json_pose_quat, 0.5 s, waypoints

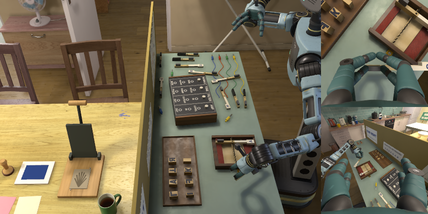R 361 89 483, 30 87 -39, 94 -34 -4, 112, tips 19 -66 131, 19 66 131, -19 66 131, -19 -66 131. L 337 606 89, 34 -29 -89, -66 -76 0, 0, tips 19 10 127, 19 -5 125, -19 -21 130, -19 21 130. Base. Camera 417 1523 1264, 19 -72 -67, -97 -22 -4
{"right": {"position": [0.361, 0.089, 0.483], "rotation": [0.332, -0.687, -0.471, -0.443], "gripper": 0.112, "thumb": [0.019, -0.066, 0.131], "index": [0.019, 0.066, 0.131], "middle": [-0.019, 0.066, 0.131], "ring": [-0.019, -0.066, 0.131]}, "left": {"position": [0.337, 0.606, 0.089], "rotation": [0.081, 0.912, -0.340, 0.215], "gripper": 0.000, "thumb": [0.019, 0.010, 0.127], "index": [0.019, -0.005, 0.125], "middle": [-0.019, -0.021, 0.130], "ring": [-0.019, 0.021, 0.130]}, "base": [0.000, 0.000, 0.000]}

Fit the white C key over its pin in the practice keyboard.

{"right": {"position": [0.362, 0.088, 0.484], "rotation": [0.332, -0.686, -0.471, -0.443]}, "left": {"position": [0.381, 0.544, 0.089], "rotation": [0.126, 0.819, -0.524, 0.195], "thumb": [0.019, 0.011, 0.127], "middle": [-0.019, -0.004, 0.124], "ring": [-0.019, 0.002, 0.123]}}
